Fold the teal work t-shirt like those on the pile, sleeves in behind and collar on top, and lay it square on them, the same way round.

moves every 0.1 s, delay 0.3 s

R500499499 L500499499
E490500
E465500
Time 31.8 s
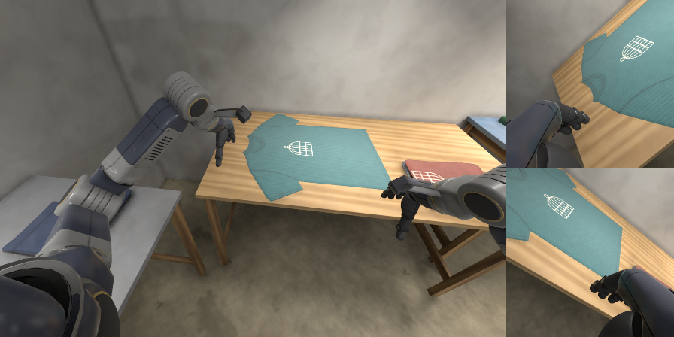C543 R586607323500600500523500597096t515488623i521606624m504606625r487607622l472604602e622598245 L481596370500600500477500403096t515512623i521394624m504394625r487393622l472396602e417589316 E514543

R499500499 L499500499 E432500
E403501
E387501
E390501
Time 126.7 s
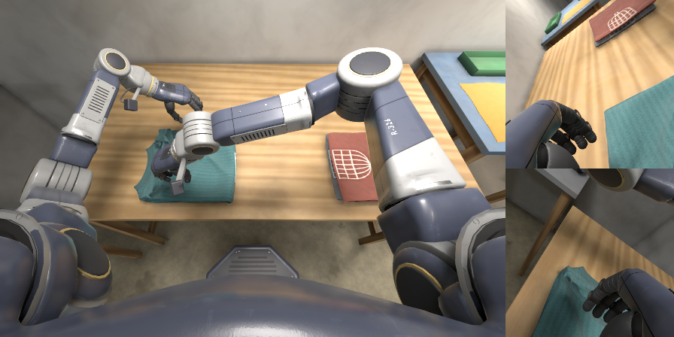C562 R452634310498600501401498513040t515519624i521574625m504575626r487575621l473576610e556564321 L451634367508600502403508479040t515480624i521426625m505426625r487426622l473423609e405599291 E500562

R537507499500498503500 L538506499500504506500e519496517
R537510499500498502500 L537509498500504505500e520496515
R535509499500498502500 L535509498500504505500e521494515
R531511498500498502500 L531511498500503504500e520497514
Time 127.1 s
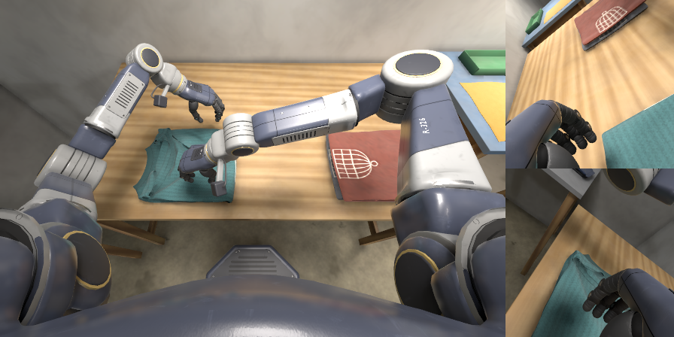C562 R468635310494600501401494510040t515519624i521574625m504575626r487575621l473576610e574563318 L468635367499600500401499485040t515480624i521426625m505426625r487426622l473423609e411597299 E500562

R525509499 L526508499500503503500
R519507499 L519506499500502502500
R512505499500500500500 L512504499500501502500
R506503498 L506502499
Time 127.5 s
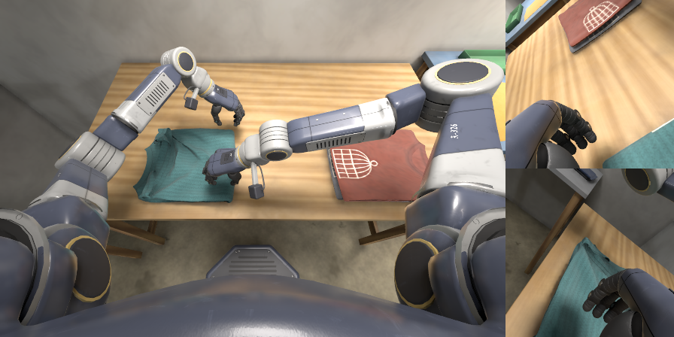C562 R483640310490600501401490507040t515519624i521574625m504575626r487575621l473576610e587565313 L482640366492600500401492491040t515480624i521426625m505426625r487426622l473423609e419596304 E500562

R502501498 L503500498
hold
R500499499
L499500499
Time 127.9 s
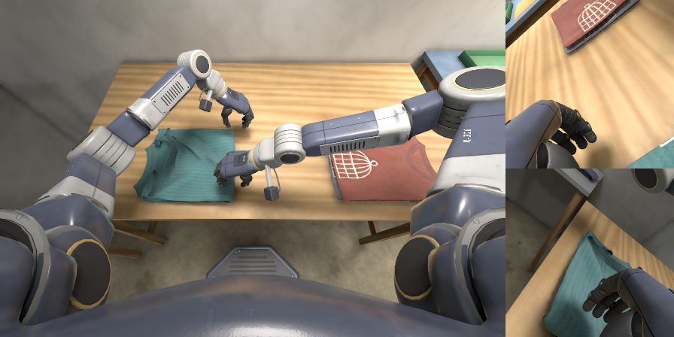C562 R487642310490599501401490507040t515519624i521574625m504575626r487575621l473576610e591565311 L487642366489599499401489492040t515480624i521426625m505426625r487426622l473423609e422596306 E500562

R499501499500499501500 L498501499
R496503498500498502500 L495502498500500501500
R493506497500498502500 L492505497500500502500
R491509497500497503500 L488510496500500503500
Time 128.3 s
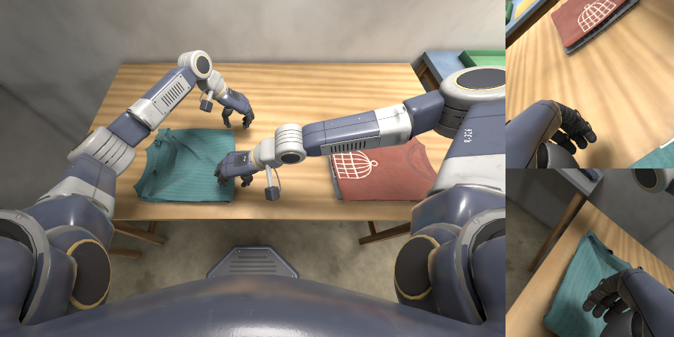C562 R487642310490599501401490506040t515519624i521574625m504575626r487575621l473576610e591565311 L487642366490599499401490492040t515480624i521426625m505426625r487426622l473423609e422596306 E500562

R491513497500497503500 L488514496
R493516497500498502500 L490515497500500502500
R495517498501499502500 L493517498
R496518499 L496518498500500501500
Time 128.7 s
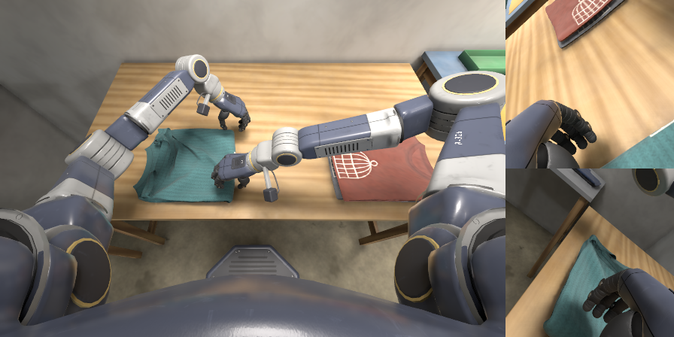C562 R484646310486599500401486502040t515519624i521574625m504575626r487575621l473576610e588569312 L482647365487599499401487492040t515480624i521426625m505426625r487426622l473423609e420598304 E500562

R498516498 L498516498500500501500
R499512499 L499512498
R500507499 L499507499
R500503498 L500502499
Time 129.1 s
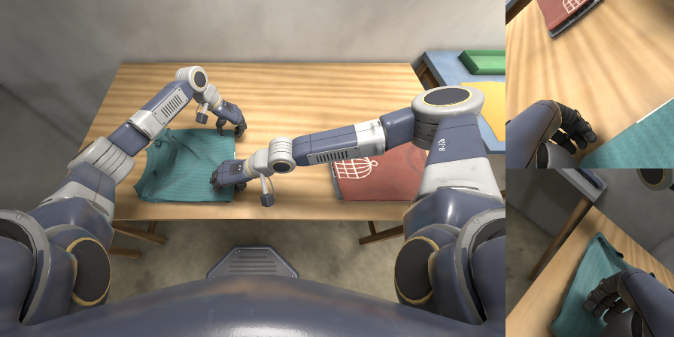C562 R482654309484599501401484501040t515519624i521574625m504575626r487575621l473576610e587576312 L480654365485599499402485492040t515480624i521426625m505426625r487426622l473423609e420601302 E500562

R500500498
hold
hold
hold
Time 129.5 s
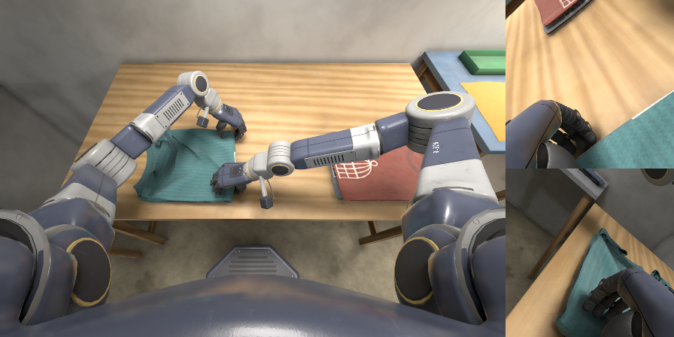C562 R482656310484599501401484501040t515519624i521574625m504575626r487575621l473576610e586577312 L480656365484599499402484492040t515480624i521426625m505426625r487426622l473423609e421601302 E500562

hold
R499500498 L499499500
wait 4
R499500499 L500500499
R499502499 L500501499
R499503498 L500502498
R500503498
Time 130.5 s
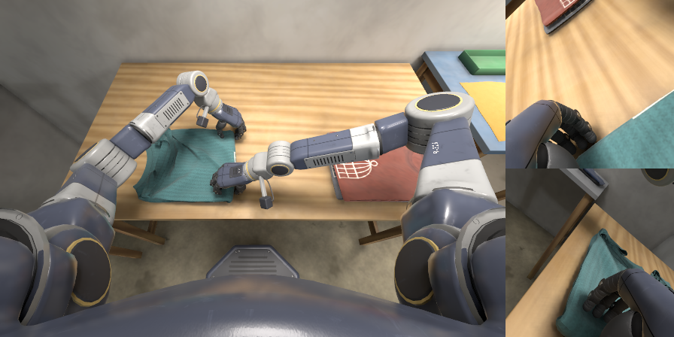C562 R482656309484599501401484501039t515519624i521574625m504575626r487575621l473576610e586577312 L479656365484599499402484492040t515480624i521426625m505426625r487426622l473423609e421601302 E500562

R500503499 L500501499
R500503499
R499503499 L500501499
R499503499 L499501499
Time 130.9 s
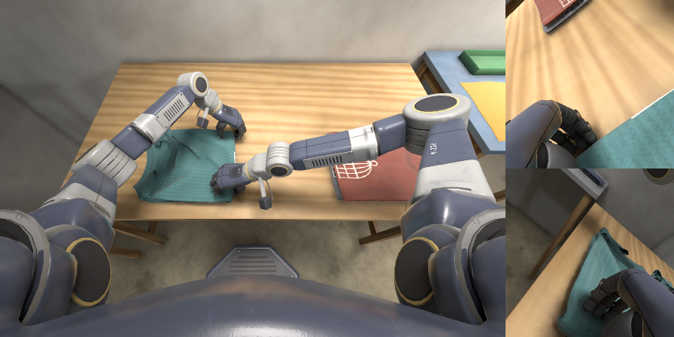C562 R481658309484599501401484501039t515519624i521574625m504575626r487575621l473576610e586579312 L479657365484599499402484492040t515480624i521426625m505426625r487426622l473423609e421602301 E500562

R499503498 L499502499
R499503498i500501500
R500503498 L500501499
Rm500499500 L500501499
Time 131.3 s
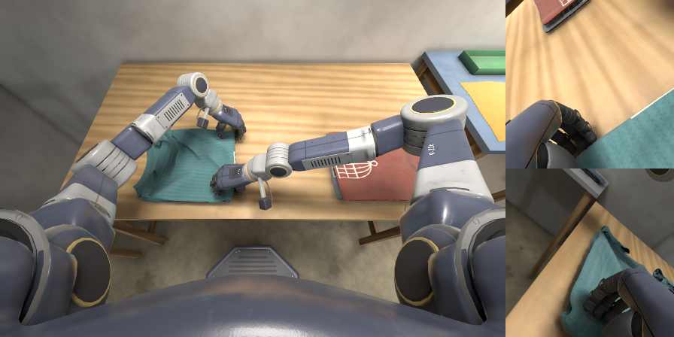C562 R481659310484599501401484501039t515519624i521574625m504575626r487575621l473576610e585579312 L479658365484599499402484492040t515480624i521426625m505426625r487426622l473423609e421602301 E500562

L500502499
Rt501500500m501499499
L500501499t499500500
L499501499t499500501
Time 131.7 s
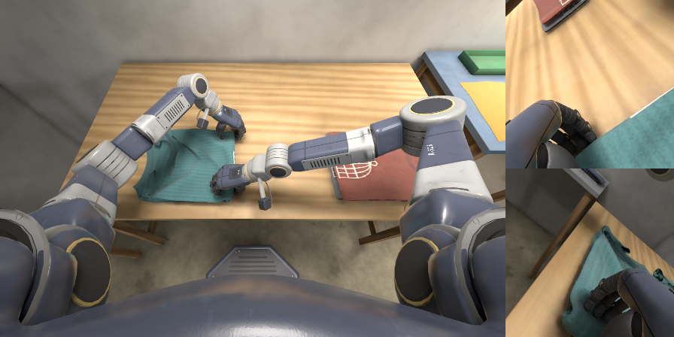C562 R481659310484599501401484501040t515519624i521574625m504574626r487575621l473576610e585580312 L479658365484599499402484492040t515480624i521426625m505426625r487426622l473423609e421602301 E500562

L499501499
hold
Ri501500500m499500500
Rm499501501
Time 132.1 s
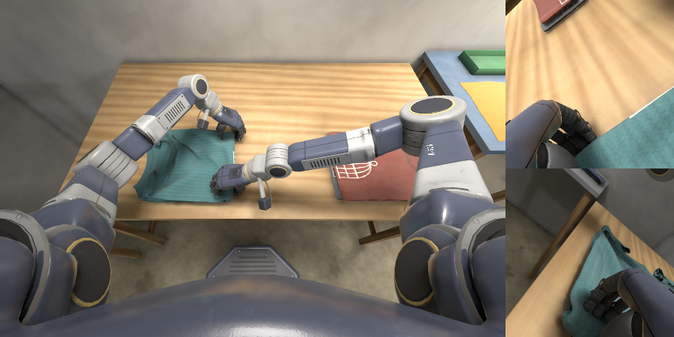C562 R481659310484599501401484501039t515519624i521574625m505574625r487575621l473576610e585580312 L479659365484599499402484492040t515481625i521426625m505426625r487426622l473423609e421602301 E500562

hold
hold
Lt500501499
R499503498
hold
Ri499500500
Rt501501501
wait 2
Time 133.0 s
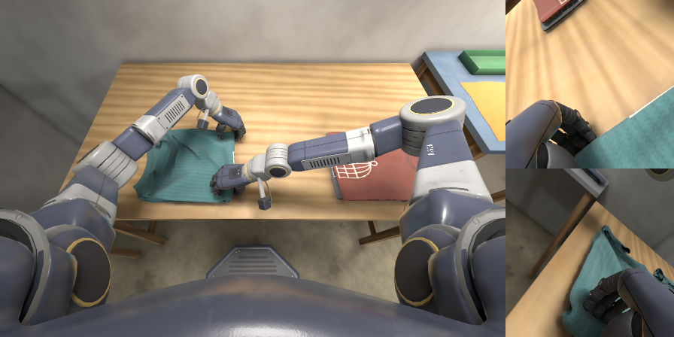C562 R481659310484599501401484501040t515519625i521574625m504574625r487575621l473576610e585580312 L479659365484599499402484492040t515481624i521426625m505426625r487426622l473423609e421602301 E500562

R500503498m501500500 L500501499
L500502499
Rt502501500
hold
R500502498t502501499 L499502499t501500501
Ri501500500
Rm499500500 Lt501499501
Li500499501
Rt500499500
Lt501500500
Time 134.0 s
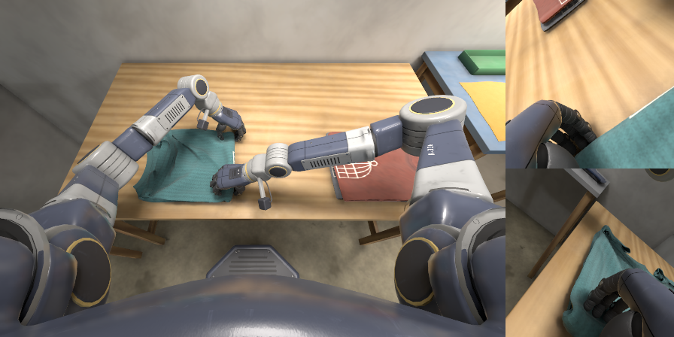C562 R481659310484599501401484501039t516520624i521574625m504574625r487575621l473576610e585580312 L479659365485599499402484492040t515481625i521427625m505426625r487426622l473423609e421603301 E500562

Rt499502500i500497500m500497500r500497500l500498500 Lt500494499i500503500m499503500r500504500l500502500
Rt499504500i500495500m500495500r500495500l500497500 Lt500493499i500506500m499504500r500505500l500504500
Rm500495500r500495500l500497500 Lm500504501r500505500l500504500
R500502499t500503500i500495500m500495500r500495500l500496500 Lt500495500i500506500m500504501r500505500l500504500
Rt500503501i500495500m500494500r500495500l500496500 Lt500495500i500507500m500505500r500505500l500505500
R501503499i500495500m500494500r500495500l500496500 Lt500494500i500507500m500506500r500505500l500505500
